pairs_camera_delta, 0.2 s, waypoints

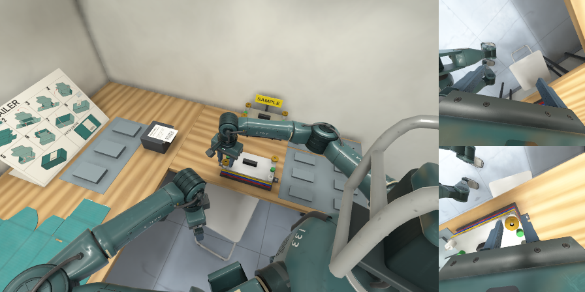R 25 62 867, -2 64 77, -86 -40 31, 38. L -75 221 665, -2 63 78, -30 -75 60, 110. Base. Camera 1654, 2 -63 -77

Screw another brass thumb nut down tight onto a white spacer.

R: position x=+7 y=-20 z=-20 rotation rx=+0.9 ry=-17.9 rz=-21.1 | L: position x=+0 y=+0 z=+0 rotation rx=-0.3 ry=-0.1 rz=-0.1 | base forward=+0 left=+0 turn_left=+0.0
